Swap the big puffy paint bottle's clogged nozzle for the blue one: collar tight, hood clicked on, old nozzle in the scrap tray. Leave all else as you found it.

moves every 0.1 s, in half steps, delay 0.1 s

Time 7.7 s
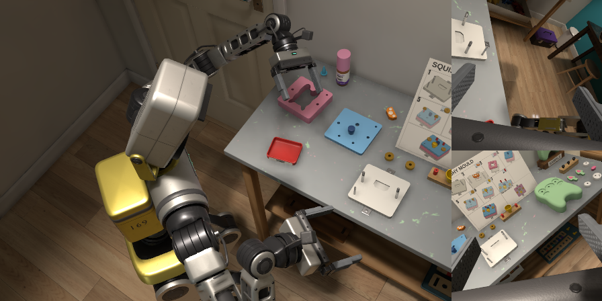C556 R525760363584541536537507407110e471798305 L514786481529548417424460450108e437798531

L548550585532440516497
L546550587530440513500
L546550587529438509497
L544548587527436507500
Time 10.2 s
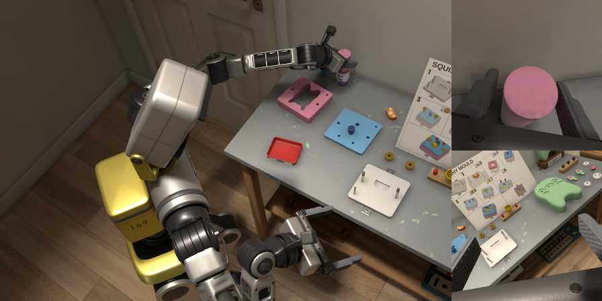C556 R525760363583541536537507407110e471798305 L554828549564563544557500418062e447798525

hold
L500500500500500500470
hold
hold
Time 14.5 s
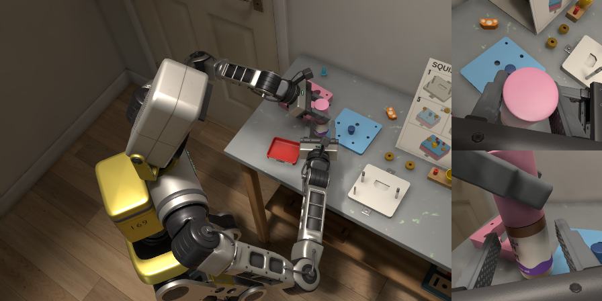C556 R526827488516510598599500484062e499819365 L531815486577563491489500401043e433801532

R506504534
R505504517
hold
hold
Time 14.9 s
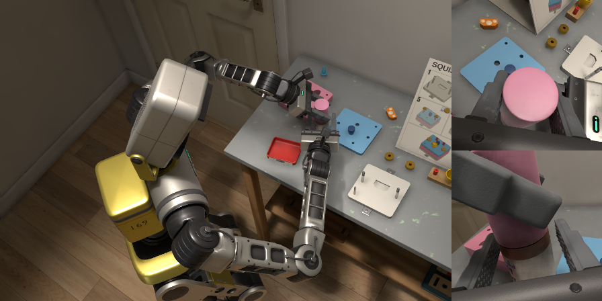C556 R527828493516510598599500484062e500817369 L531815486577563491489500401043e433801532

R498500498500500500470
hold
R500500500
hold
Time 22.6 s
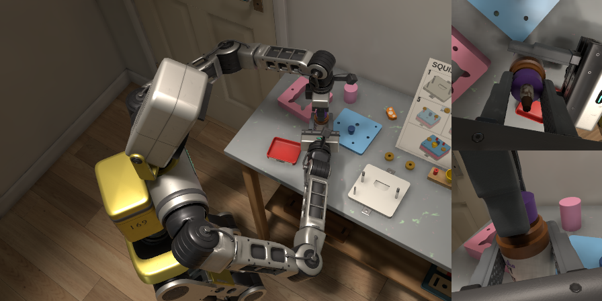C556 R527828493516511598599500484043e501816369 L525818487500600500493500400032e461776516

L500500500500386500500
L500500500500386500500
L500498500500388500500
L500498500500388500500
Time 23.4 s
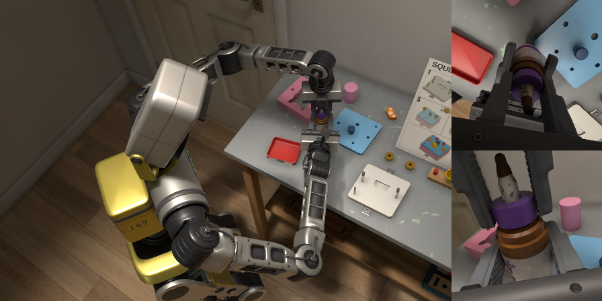C556 R527828493516511598599500484043e500817369 L525818486500600500599500512032e461777516

L500500500500396500512
L500500500500434500500
L500500500500474500500
hold
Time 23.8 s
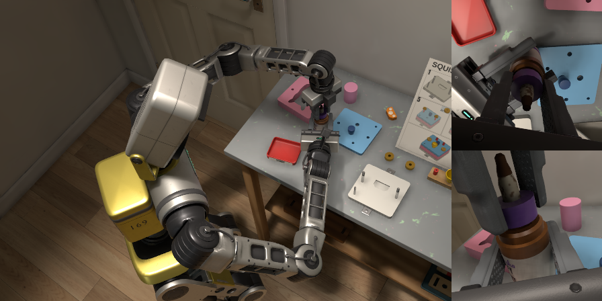C556 R527828493516510598599500484043e500817369 L525818486500600500581500558032e461778516

hold
hold
L500500500500508500500
L500500500500546500500
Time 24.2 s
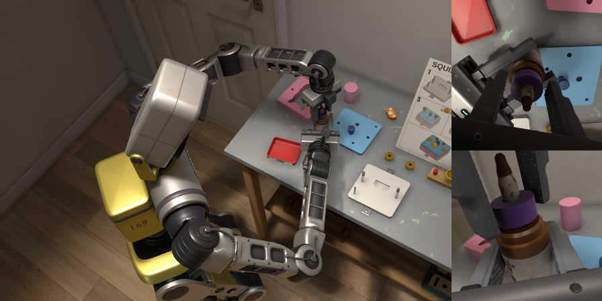C556 R527828493516510598599500484043e500817369 L525818486500600500581500558044e461778516

L500500500500588500500
L500500500500608500500
L500500500500612500500
L500498500500612498500
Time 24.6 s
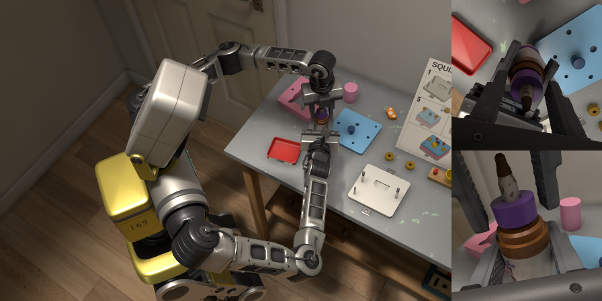C556 R527828493516510598599500484043e500817369 L525818486499600500600501500044e461777516

L500498500500612498500
L500500500500614500500
L500502500500614500500
L500500500500612500500
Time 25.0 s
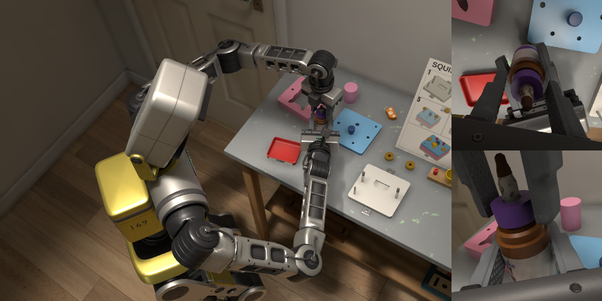C556 R527828493516510598599500484043e500817369 L525818486500600500567500426044e461776516

L500500500500612500500
L500500500500612500500
L500500500500612500500
L500498500500612500500
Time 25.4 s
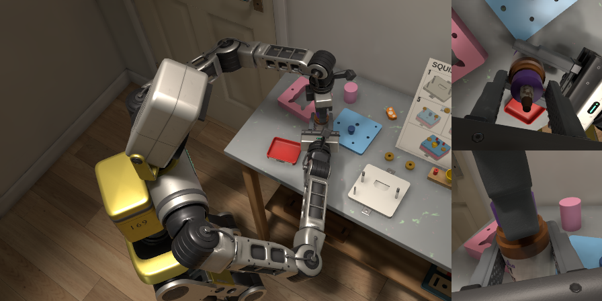C556 R527828493516510598599500484043e500817369 L525818486500600500491500400044e461775517

L500500500500612500500
L500500500500612500500
L500500500500612500500
L500500500500612500500
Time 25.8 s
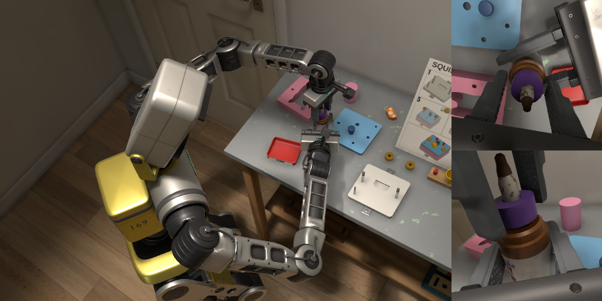C556 R527828493516510598599500484043e500817369 L525818486500600500415500447044e461773517

L500500500500614500500
L500500500500614500500
L500500500500612500500
L500500500500612500500
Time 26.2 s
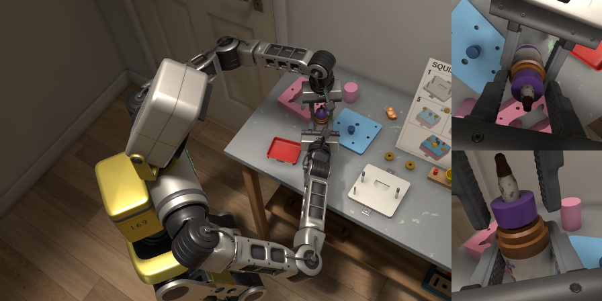C556 R527828493516510598599500484043e500817369 L525818486500600500402500517044e461773517

L500498500500604500500
L500498500500566500500
L500500500500526500500
hold
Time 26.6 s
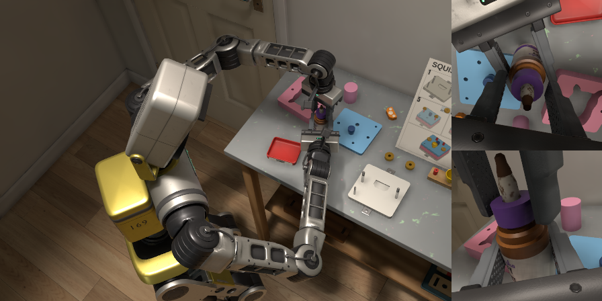C556 R527828493516510598599500484043e500817369 L525818486500600500429500570044e461772517

L498500500500500500477
hold
L500500500
hold
hold
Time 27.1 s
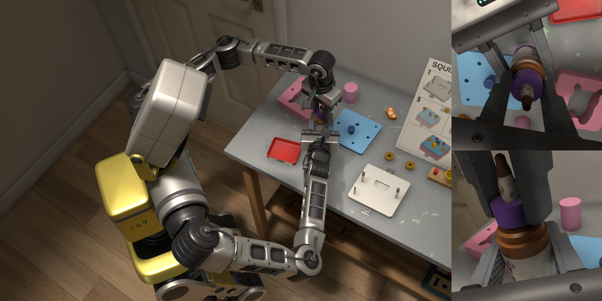C556 R527828493516510598599500484043e500817369 L525818486500600500429500571032e461772517

hold
L500500500500454500500
L500500500500408500500
L500500500500388500500
L500500500500388500500
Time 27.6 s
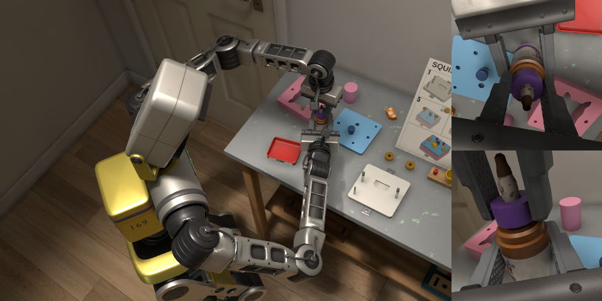C556 R527828493516510598599500484043e500817369 L525818486500600500410500544032e461772517

L500500500500388500500
L500500500500388500500
L500500500500386500500
L500500500500386500500
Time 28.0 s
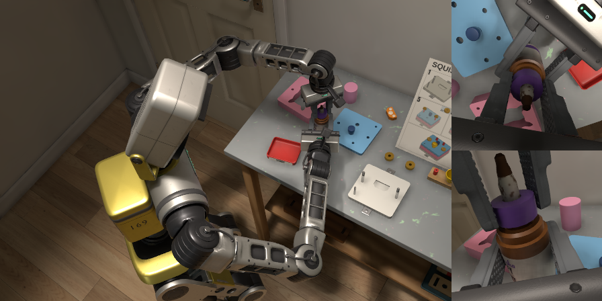C556 R527828493516511598599500484043e500817369 L525818486500600500407500464032e461773517

L500500500500388500500
L500500500500388500500
L500500500500388498500
L500500500500388498500
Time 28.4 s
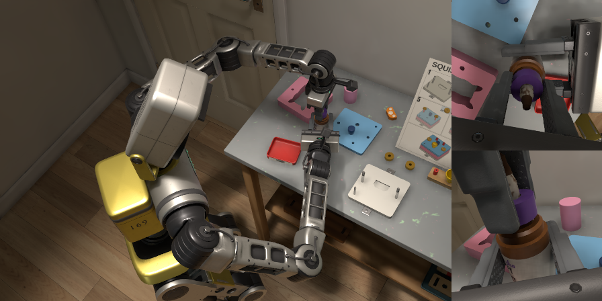C556 R527828493516511598599500484043e500817369 L525817486499600500463500407032e461773517

L500500500500388500500e500514498
L500500500500386500500
L500500500500386500500
L500498500500388500500
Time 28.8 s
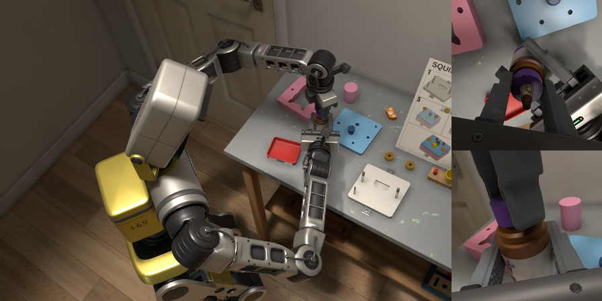C556 R527828493516511598599500484043e500817369 L525817486500600500544500410032e461776516

L500500500500388500500
L500500500500388500500
L500500500500388500500
L500500500500388500500
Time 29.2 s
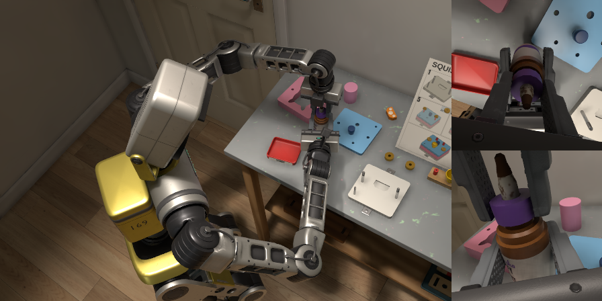C556 R527828493516511598599500484043e500817369 L525817486500600500596500471032e461776516

L500500500500386500500
L500500500500394500512
L500500500500434500500
L500500500500482500500
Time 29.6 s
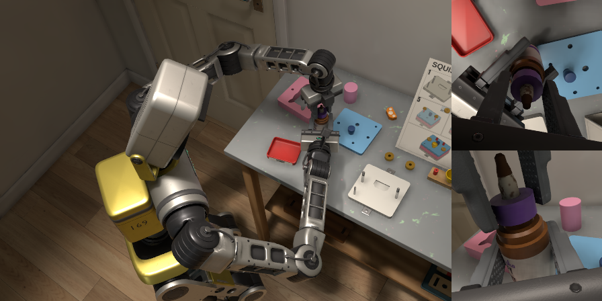C556 R527828493516510598599500484043e500817369 L525817486500600500587500549045e461778516

L500500500500542500500
L500500500500588500500
L500498500500608500500
L500498500500612500500
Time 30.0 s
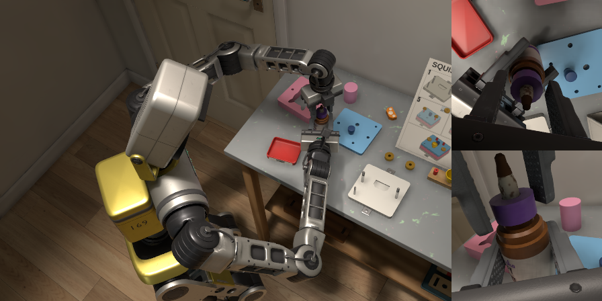C556 R527828493516510598599500484043e500817369 L525817486500600500595500530044e461777516

L500500500500612500500
L500502500500612500500
L500500500500614500500
L500498500500614500500
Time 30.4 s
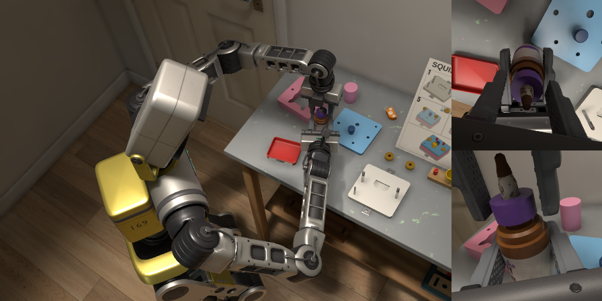C556 R527828493516510598599500484043e500817369 L525817487499600500587501450044e461776516

L500500500500612500500
L500500500500612500500
L500500500498612500500
L500500500498612500500
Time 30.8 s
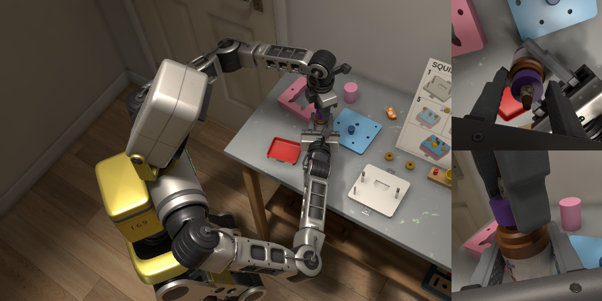C556 R527828493516510598599500484043e500817369 L525817487500600501522501402044e461775516

L500500500500612500500
L500500500500612500500
L500500498500612500500
L500500500500612500500
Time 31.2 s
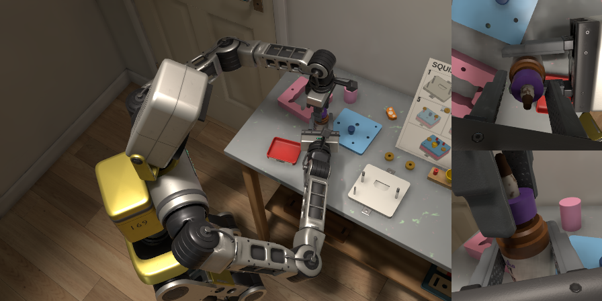C556 R527828493516510598599500484043e500817369 L525817486500600500443500418044e461774517

L500498500500614500500
L500498500500614500500
L500500500500612500500
L500502500500612500500
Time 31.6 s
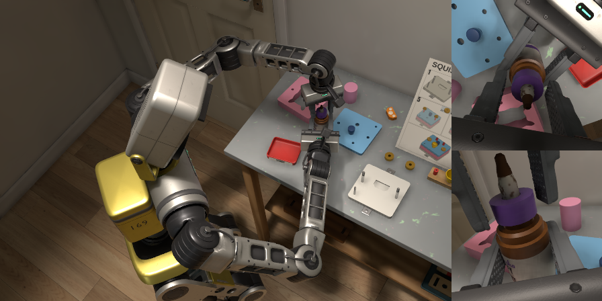C556 R527828493516510598599500484043e500817369 L525817486500600500401500487044e461773517

L500500500500612500500
L500500500500612500500
L500500500500612500500
L500500500500604500500
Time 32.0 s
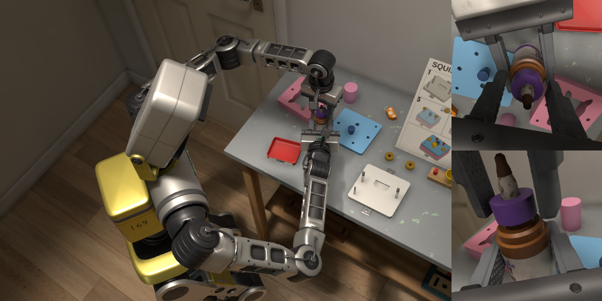C556 R527828493516510598599500484043e500817369 L525817486500600500423500564044e461772517

L500500500500566500500
L500500500500526500500
hold
hold
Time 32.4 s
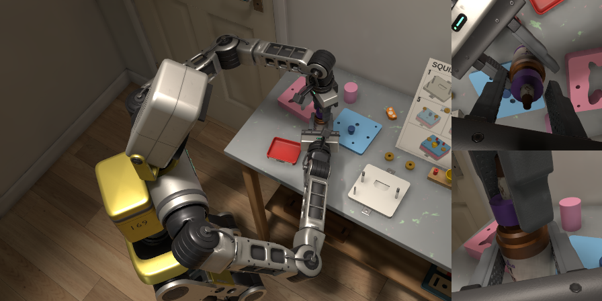C556 R527828493516510598599500484043e500817369 L526817486500600500463500593044e461772517

L498500500500498500477
hold
L500500500
hold
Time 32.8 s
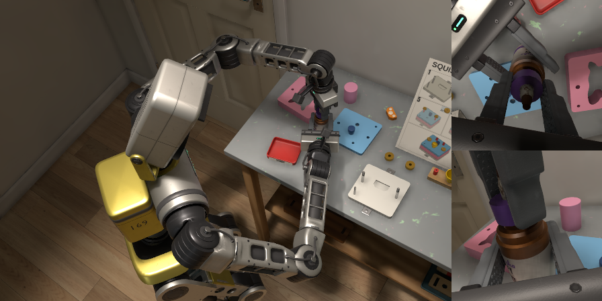C556 R527828493516510598599500484043e500817369 L525817486501600500463500593032e461772517

L500500500500494500500
L500498500500454500500
L500498500500412500500
L500498500500392500500
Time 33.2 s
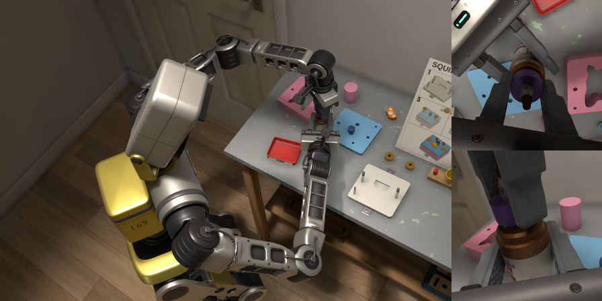C556 R527828493516510598599500484043e500817369 L525817486500600500451500587032e461772517

L500500500500388500500
L500498500500388500500
L500498500498388500500
L500498500498388500500
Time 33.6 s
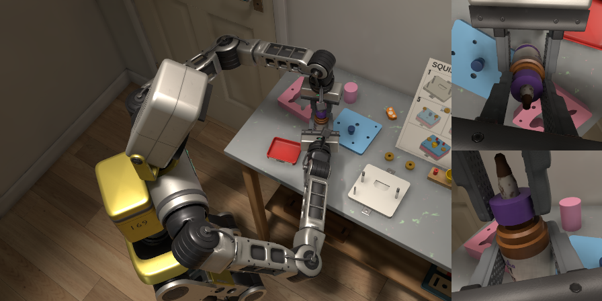C556 R527828493516510598599500484043e500817369 L525817486500600501403500525032e461772517

L500498500500388500500
L500498500500386500500
L500498500500386500500
L500498500500388500500
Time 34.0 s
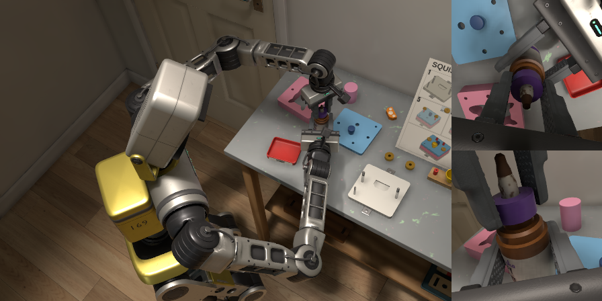C556 R527828493516510598599500484043e500817369 L525817486500600500416500446032e461773517

L500498500500388500500
L500498500500388500500
L500496500500388500500
L500496500500388500500
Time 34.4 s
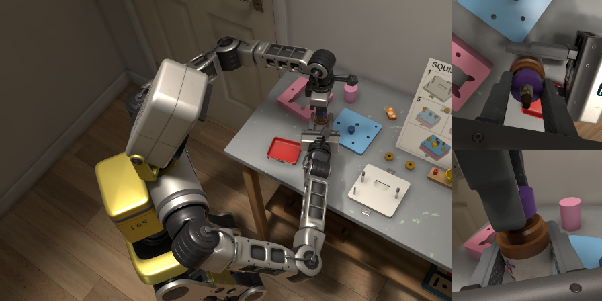C556 R527828493516511598599500484043e500817369 L525817486500600500493500400032e461773517

L500496500500388500500e500510498
L500498500500386500500
L500498500500386500500
L500496500500388500500
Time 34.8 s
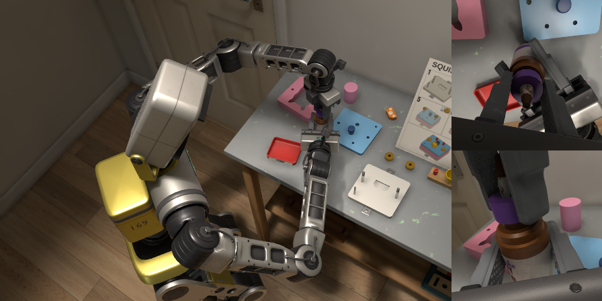C556 R527827493516511598599500484043e500818369 L525817486500600500561500421032e461775516

L500496500500388500500
L500496500500388500500
L500496500500388500500
L500496500500388500500
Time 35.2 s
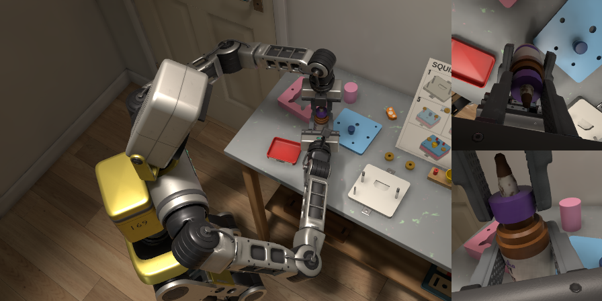C556 R527827493516511598599500484043e500818369 L525816486500600500600500491032e461776516

L500496500500394500500
L500500500500432500500
hold
hold
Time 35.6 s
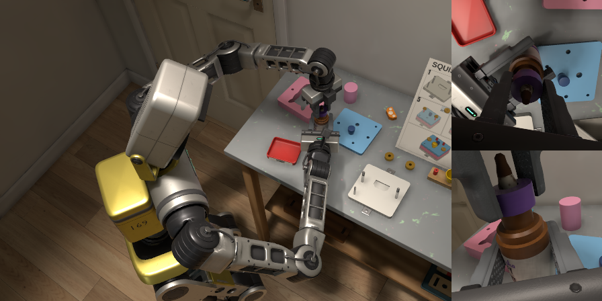C556 R527828493516511598599500484043e500818369 L526816487500600500582500557032e461776516

L498502500500500500500
hold
hold
L500484500
L500464500500504500500
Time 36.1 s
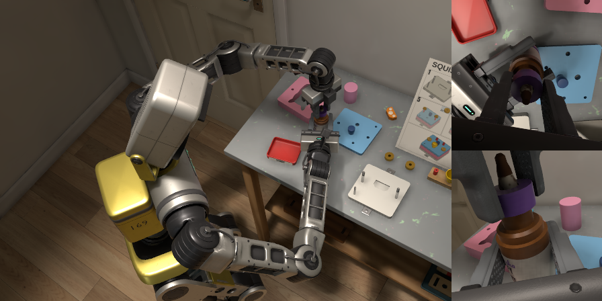C556 R527828493516510598599500484043e500818369 L525816487500600500581500559032e461777516

L496444501500516500500e502462502
L486438508500526500500e490444512
L461456526500534500500e465446541
L435488537500538500500e445468561
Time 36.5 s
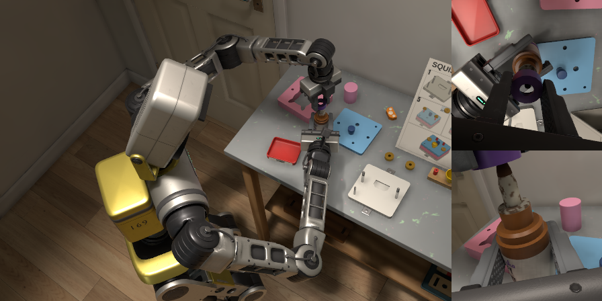C556 R527827493516510598599500484043e500817369 L524806487500600500587500550032e461769517

L426526542500540500500e436502566
L432554539500542502500
L439576534500542502500
L444584533500542500500
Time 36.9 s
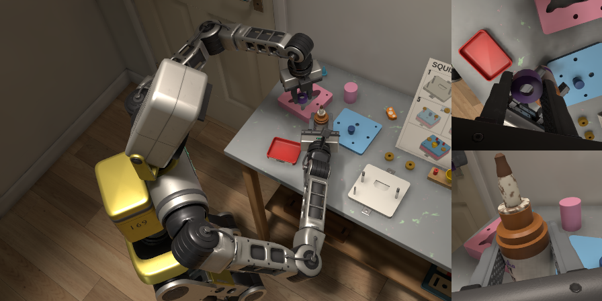C556 R527828493516510598599500484043e500817369 L509811496500600500598500519032e445770532

L446588533500542500500
L448586532500540500500
L448586530500540500500
L451586528500540502500
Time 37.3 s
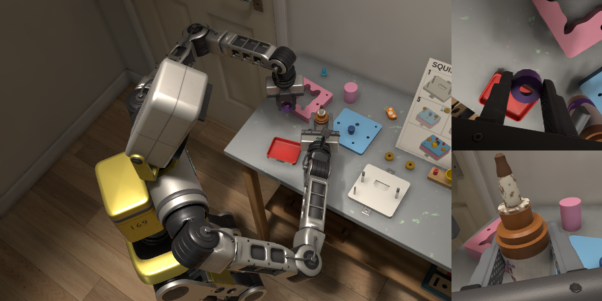C556 R527828493516510598599500484043e500817369 L499828502500600500600500492032e436776538

L464586520500538502500
L480584513500534500500
L491568507500524498500
L497550504500512498500
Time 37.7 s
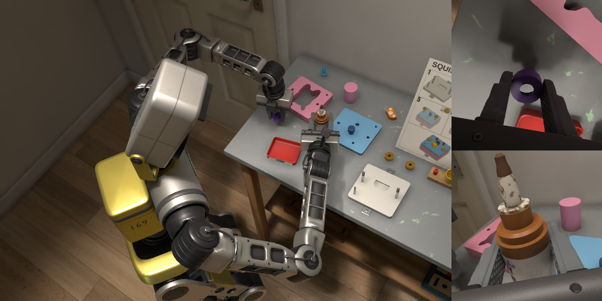C556 R527828493516510598599500484043e500817369 L491846506499600500593500464032e428783540

L500528500500506500500
L500512498500502500518
hold
hold
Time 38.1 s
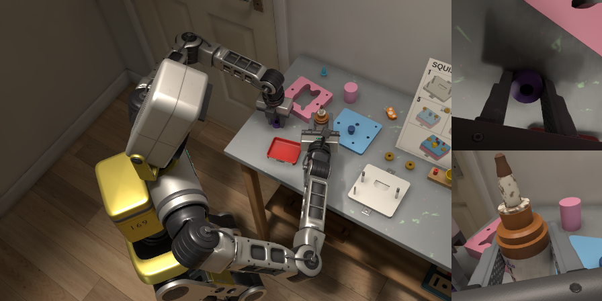C556 R527828493516510598599500484043e500817369 L490853507500600500591500458034e427786540

hold
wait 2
L502466498500502498500
L507432495501508496497
L518420487500524486500
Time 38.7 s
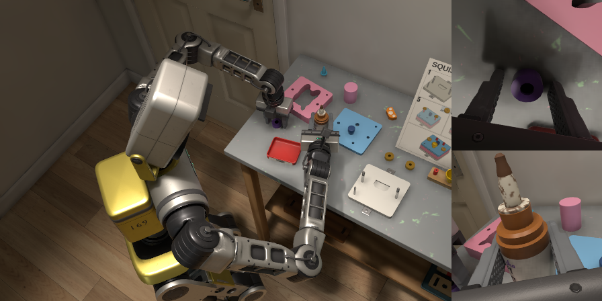C556 R527828493516510598599500484043e500817369 L490851507501600500591500458050e427785540

L530430479500538478500
L539438474501550470500
L544440471504554466496
L544438469508554463500
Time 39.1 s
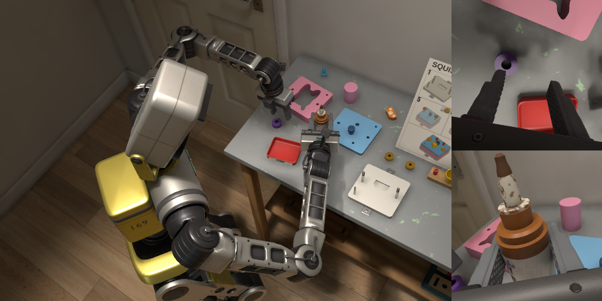C556 R527828493516510598599500484043e500817369 L496835503516599499576487437047e426780541

L544438467512554464500
L544438469516554464500
L544436469521552463495
L544436469523550461500
